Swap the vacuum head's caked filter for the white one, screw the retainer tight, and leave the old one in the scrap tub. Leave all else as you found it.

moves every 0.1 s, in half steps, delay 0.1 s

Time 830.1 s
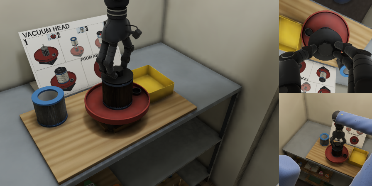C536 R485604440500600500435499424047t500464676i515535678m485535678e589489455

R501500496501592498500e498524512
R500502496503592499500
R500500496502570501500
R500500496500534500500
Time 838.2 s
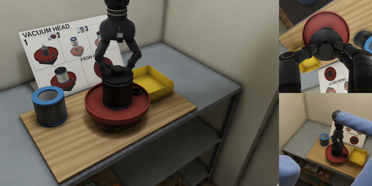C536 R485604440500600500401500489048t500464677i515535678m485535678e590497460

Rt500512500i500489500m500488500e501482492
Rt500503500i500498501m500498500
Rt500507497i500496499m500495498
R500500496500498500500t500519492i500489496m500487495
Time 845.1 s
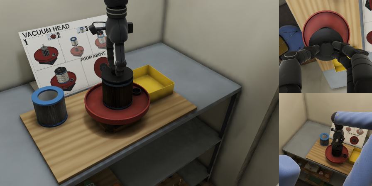C536 R485603440500600500469500595032t500473675i515528678m485527678e584466438

hold
hold
R500496496
R500482496
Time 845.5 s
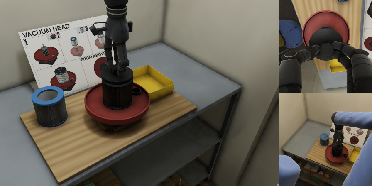C536 R485603440500600500462500593032t500473675i515528678m485527678e584465437

R496468492500502500500e504480484
R482460474
R464464453
R450478434
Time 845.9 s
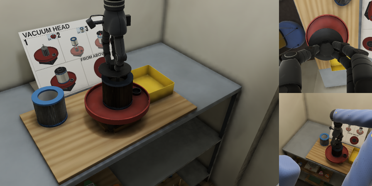C536 R482596436500600500463500593031t500473675i515528677m485527678e584462433

R442494421
R439500418
R437500417
R439502416
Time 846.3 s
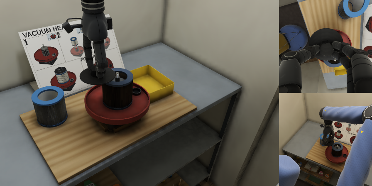C536 R469594419500600500463500593031t500473675i515528677m485527678e573461427

R441508417
R443524424
R450548433
R462572448
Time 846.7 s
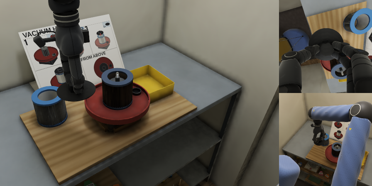C536 R456598402501600500463500593031t500473675i515528677m485527678e559464419

R475588465
R488596481
R495600490e461556513
R500600496
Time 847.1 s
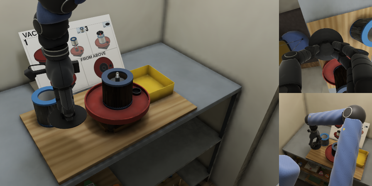C536 R451618396501600500463501593031t500473675i515528677m485527678e546476419

R501600496
R503600499
R503594499
R501574498
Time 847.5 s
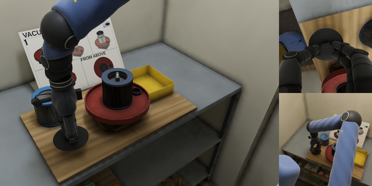C536 R451641395501600500463501593031t500473675i515528677m485527678e538489422

R501552496
R501536498
R503528499
hold
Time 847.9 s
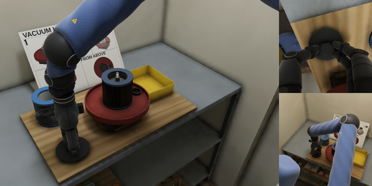C536 R451652395501600500463501593031t500473675i515528677m485527678e534498424

R501504498
hold
hold
Rt500521492i500484495m500484495
Rt500507498i500494499m500494499
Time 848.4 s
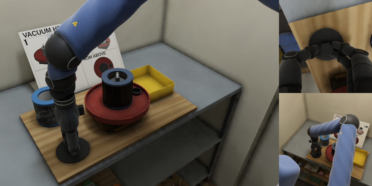C536 R451653395500600500463500593031t500472676i515527677m485526677e533499424

R501502498500502500500t500499500i500501500m500501500
R501498498t500498500i500502500m500502500
R501474498t500498500i500503500m500503500
R501442498500498500500t500497500i500504500m500504500
R501414498t500487500i500513500m500514500
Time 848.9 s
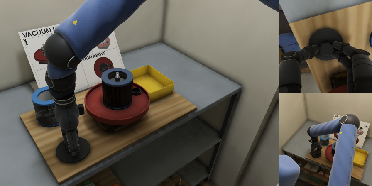C536 R451650395500600500464500593037t500469676i515530677m485529678e534498424

R501400498t500479500i500520500m500521500
R501394498t500474500i500526500m500526500
R502392501t500473500i500527500m500527500
R502392501499504497500t500476500i500526500m500527500e536434477
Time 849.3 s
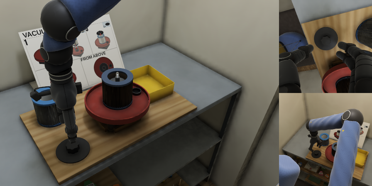C536 R451629395499600500463499593075t500450676i515548678m485548678e542484421

R506396507499508497500t500483500
R519404524501510498500t500490500
R534420547500512500500
R550452565498512499500m500501500
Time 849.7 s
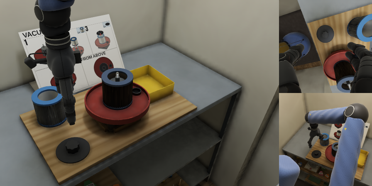C536 R453606398500600501468499595125t500426677i515573678m485574678e552470418

R562480580499512497500
R565494584501512498500
R565498584500512500500
R565500584501512498500
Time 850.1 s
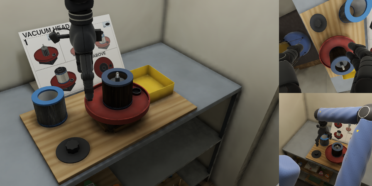C536 R467599417500600500478500598128t500424677i515574678m485575678e571466430

R565504584501514498500
R561520578503514499500
R554540569503512499500e538518535
R534564540501512498500e512532532
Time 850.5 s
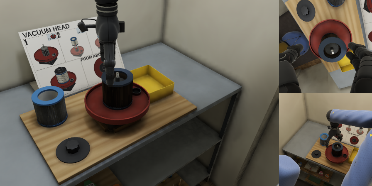C536 R480600434500600500487500599128t500424677i515574678m485575678e582467437

R512576513500512500500e487544529
R501568498502510501500
R500544496502508501500
R500522496
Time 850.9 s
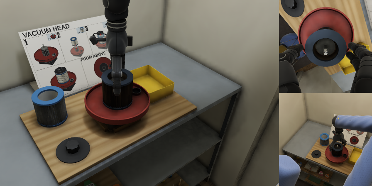C536 R485615440500600500496500600128t500424677i515574678m485575678e582475443

R499506497500502500500
hold
hold
Rt500505500i500495500m500496500
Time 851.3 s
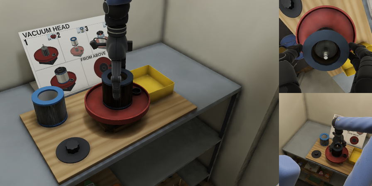C536 R485618440500600500498500600128t500424677i515574678m485575678e581477444

Rt500513500i500487500m500488500
Ri500487500m500488500
R499500497500502500500i500487500m500488500
Rt500502500i500500501m500495500
Rt500504502i500491501m500493501
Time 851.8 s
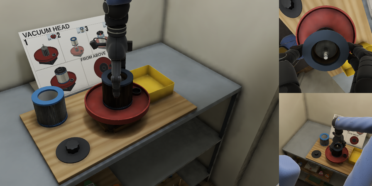C536 R485618440500600499499501600106t500435677i515563678m485563678e581477444

Rt500518501i500482500m500485500
R501496496502502501500t500529500i500473499m500477500
R501478496502500501500t500528499
R500452496t500532497i500470497m500473498
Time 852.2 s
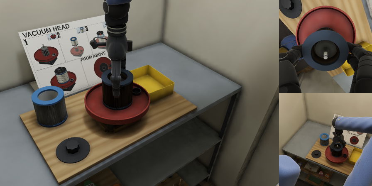C536 R485618440500600500500500600103t500436677i515562678m485561678e581477444

R499424497501498498500
R499404497
R499396497
R503398503500500500500e526448465
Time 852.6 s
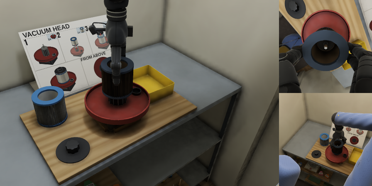C536 R485602440500600500498500600102t500436677i515561678m485561678e586468440

R518416526e533458474
R534440553e541474492
R547470575e542490507
R552492585e542500513
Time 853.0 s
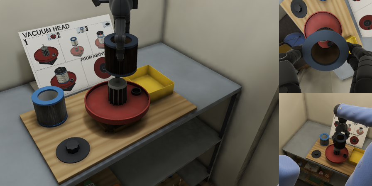C536 R490583449500600500498500600102t500436677i515561678m485561678e597459436

R555500588e539504516
R556500587e537506516
R554506584e532508516
R552516583
